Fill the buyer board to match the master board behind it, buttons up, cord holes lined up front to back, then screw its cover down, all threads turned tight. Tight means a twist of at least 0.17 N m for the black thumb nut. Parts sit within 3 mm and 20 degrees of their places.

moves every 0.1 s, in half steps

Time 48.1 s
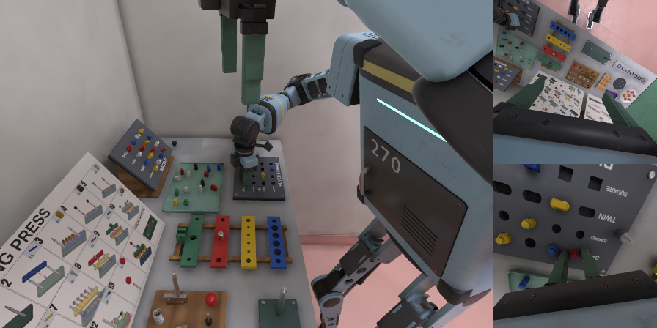C536 R500654436499600499546500411025e555586490 L498530335499600500525501403110e538510280

R500486500
R500460500
R481456495501496502503
R448480489502490499500
R422498482501484497500
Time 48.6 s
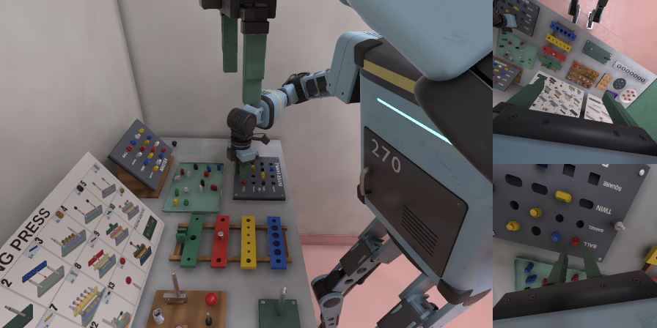C536 R495647434498600500548500413028e551587488 L498530335499600500525501403110e538510280

R406502480500482500500
R398500479500484500500
R400500478500484500500
R398500479501482502500
R399500481501484502500
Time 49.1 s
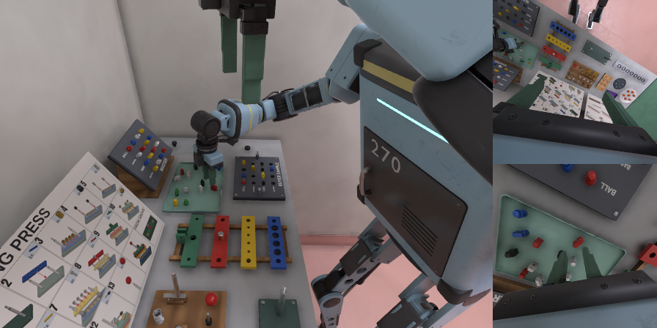C536 R468648428500600499562499422028e533597471 L498530335499600500525500403110e538510280

R406502480501484502500
R418508484501484502500
R444508490503488501500
R474504495501494502500
hold
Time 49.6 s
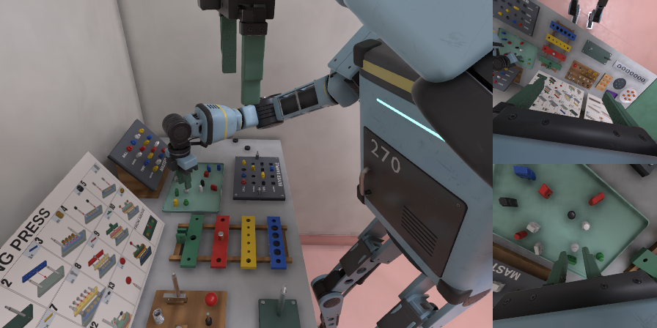C536 R450649424500600500571500430028e520596457 L498530335499600500525501403110e538510280

hold
hold
hold
R501522502
R501540502
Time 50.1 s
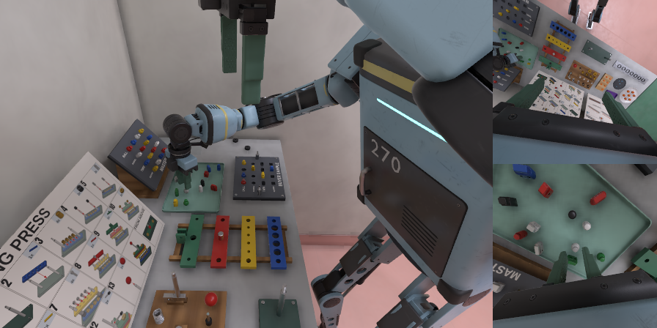C536 R450650424499600500571500430028e521596457 L498530335499600500525501403110e538510280

R502536499
R499518498
R499506498500500500500
hold
hold
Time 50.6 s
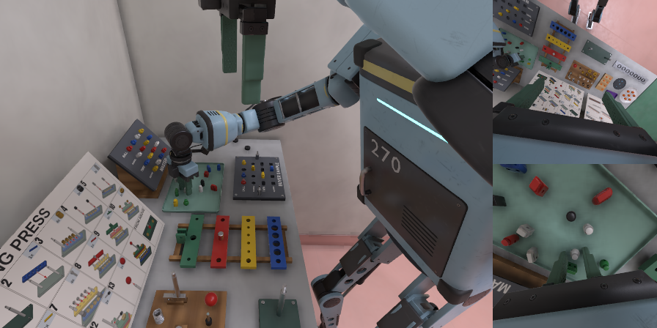C536 R450656424500600500571500430028e521598456 L498530335499600500525501403110e538510280

R501500502500500500472
hold
hold
hold
R500480500500504500500
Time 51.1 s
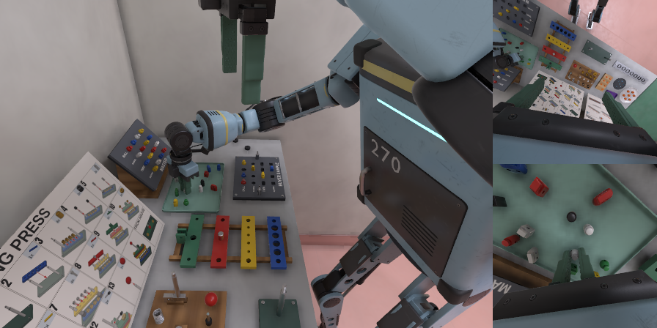C536 R451655424500600500571500430016e521598456 L498530335499600500525501403110e538510280

R500444500500512500500
R509438505500520500500
R528466515500528500500
R543492526499532498500
R550498532499534498500
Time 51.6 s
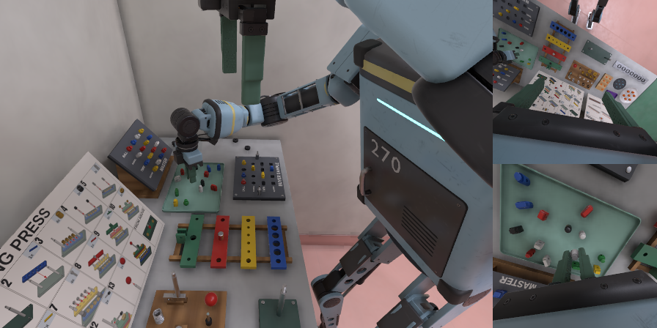C536 R457645428499600500552500415015e525597463 L498530335499600500525501403110e538511280

R554498532500534500500
R554500532500534500500
R554502532499534498500
R554502532499534498500
R554500532500534500500
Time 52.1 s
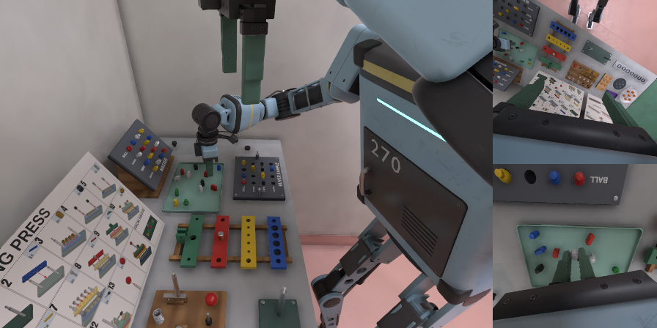C536 R470645437499600500525500403015e538596475 L498530335499600500525501403110e538510280

R552500533500534500500e546480544
R554500532499534498500
R554500532499534498500
R554500532500534500500
R552500533500534500500
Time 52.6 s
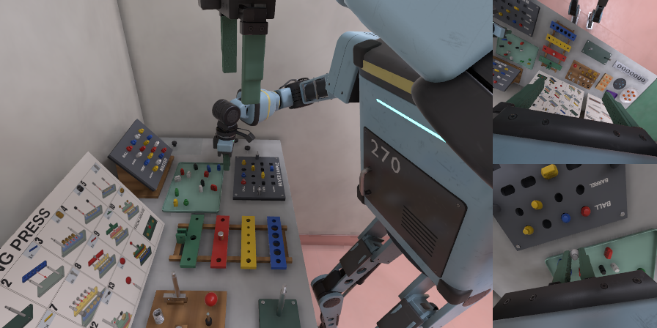C536 R485645446499600500492500400015e551590487 L498530335499600500525501403110e538511280

R552500533500534500500
R555502534500534500500
R551502531499534498500e552478522
R543500526499534498500
R531512518502530499500
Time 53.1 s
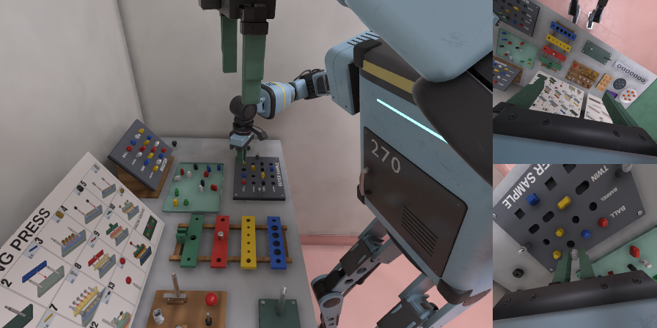C536 R498645455499600500460499408015e565583494 L498530335499600500525501403110e538511280

R514532507502524499500
R503534501500516500500
R498516501
hold
R500500500
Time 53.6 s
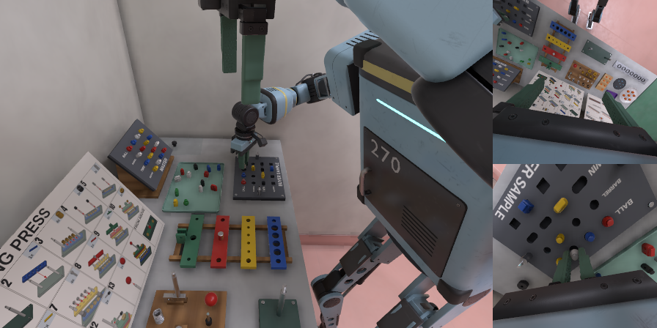C536 R500651456499600500449500414015e568586493 L498530335499600500525501403110e538510280

hold
R500506500
R501514502501498502500
R502518504
R501514502501498502500
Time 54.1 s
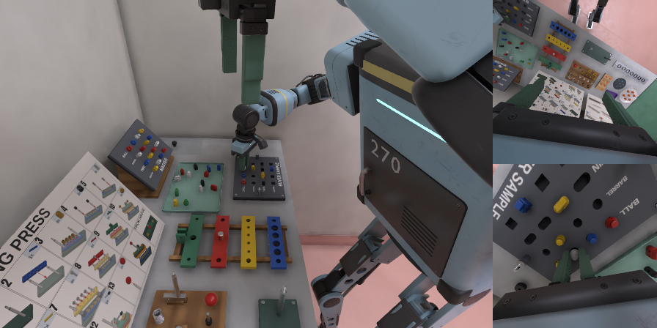C536 R500653456498600501450500413015e568587493 L498530335499600500525501403110e538511280

R500508500
R500504500
hold
hold
R500500500500500500510
hold
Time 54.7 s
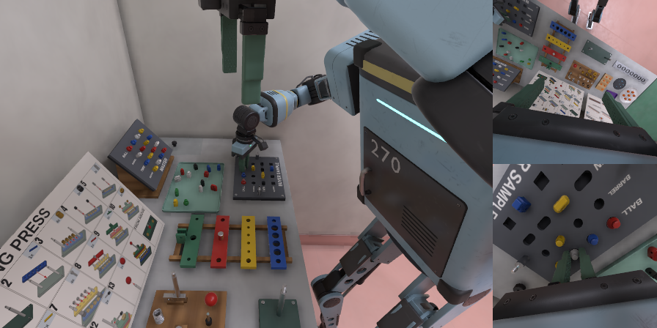C536 R500654456497600501450500413024e568587493 L498530335499600500525501403110e538510280

hold
hold
R500496500
R500474500
R495454498
R469464498499504498500
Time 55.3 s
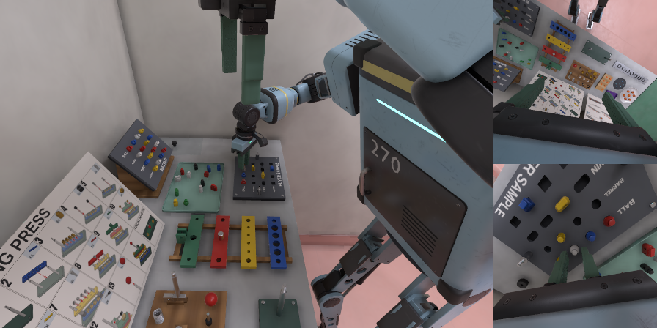C536 R500649456497600501450499413025e568585493 L498530335499600500525501403110e538510280

R438488495499508498500
R418500495500510500500e433532469
R412502495500510500500e433546458
R410502491500510500500e428544451
R408500492500510500500
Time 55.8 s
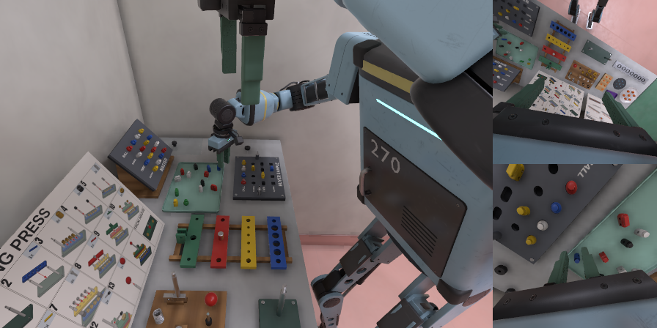C536 R479648454499600501443500418025e550593484 L498530335499600500525500403110e538511280

R404496492500510500500
R402498492501510502500
R402500492501510502500
R405500493500510500500
R413504494501510502500
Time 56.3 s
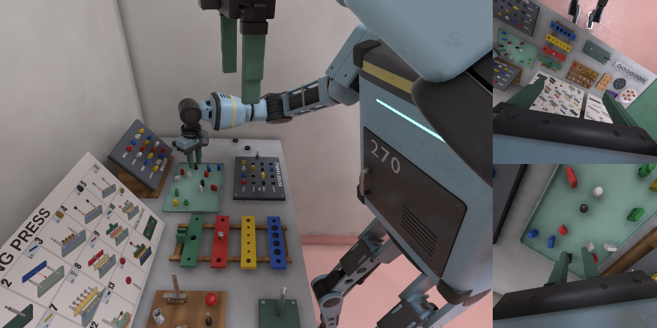C536 R453648451500600500435500424025e528597467 L498530335499600500525500403110e538511280

R427508495501510502500
R455508497
R483504500501502502500
hold
hold
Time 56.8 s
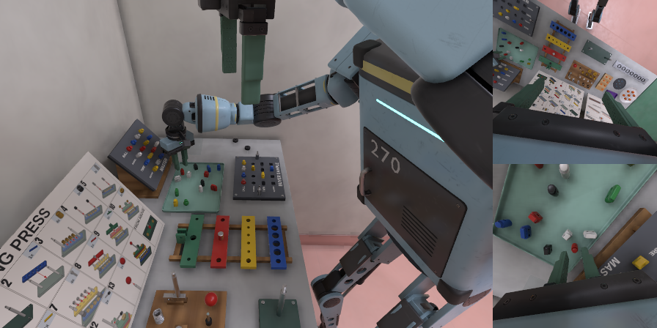C536 R442649450500600500432500427025e519594458 L498530335499600500525501403110e538511280

hold
hold
R500518500
R500534500
R499530498
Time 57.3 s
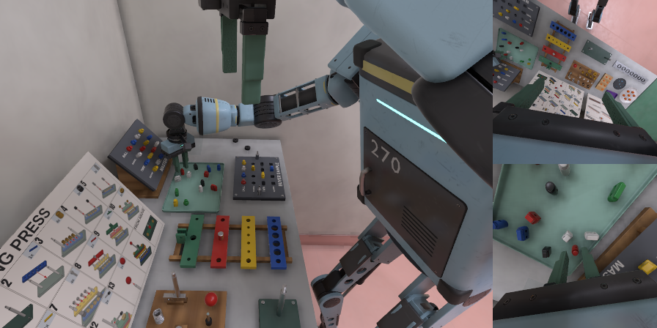C536 R443652450500600500432500427025e520595457 L498530335499600500525501403110e538511280

R499516498
R500506500
hold
hold
R500500500500500500475
